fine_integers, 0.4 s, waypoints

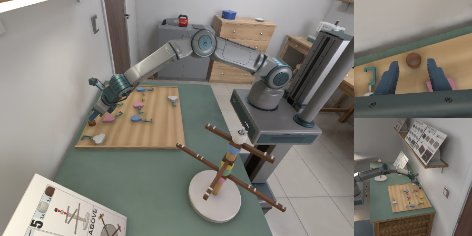R 874 86 75, 63 -14 -77, -21 -98 0, 44. Base. Camera 587 721 597, -10 -76 -64, -99 6 8
87355,8598,7469,28673,-3079,10427,4399,0,0,0

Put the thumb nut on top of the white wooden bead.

89766,7973,2721,28604,-3173,10554,4399,0,0,0
